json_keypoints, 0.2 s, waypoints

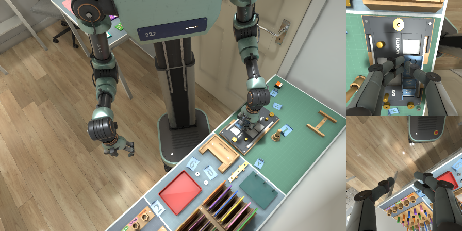R 381 -280 202, 0 0 -100, 0 100 0, 41, tips 0 -30 145, 12 28 147, -12 28 147. L 273 289 62, 2 -7 -100, -83 -55 3, 0, tips 0 8 146, 12 -8 147, -12 -7 147. Base. Camera 738 -23 1069, -50 -2 -87, 12 99 -10
{"right": {"points": [381.2, -280.4, 322.2, 381.0, -310.8, 202.2, 381.0, -250.1, 202.2], "thumb": [0.0, -29.5, 145.5], "index": [11.5, 28.3, 146.6], "middle": [-11.5, 28.3, 146.6]}, "left": {"points": [271.2, 297.8, 181.6, 264.7, 283.3, 62.3, 281.3, 294.4, 61.7], "thumb": [0.0, 8.2, 145.5], "index": [11.5, -7.5, 146.8], "middle": [-11.5, -7.2, 147.0]}, "base": [0.0, 0.0, 0.000]}

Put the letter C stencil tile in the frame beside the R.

{"right": {"points": [381.3, -280.0, 322.2, 381.1, -310.9, 202.3, 381.1, -249.4, 202.2], "index": [11.5, 28.5, 147.0], "middle": [-11.5, 28.5, 147.0]}, "left": {"points": [274.6, 307.0, 175.1, 266.8, 285.9, 56.8, 283.7, 296.9, 55.5], "thumb": [0.0, 4.7, 143.5], "index": [11.5, -4.1, 145.6], "middle": [-11.5, -4.4, 145.1]}, "base": [0.1, 0.0, 0.000]}
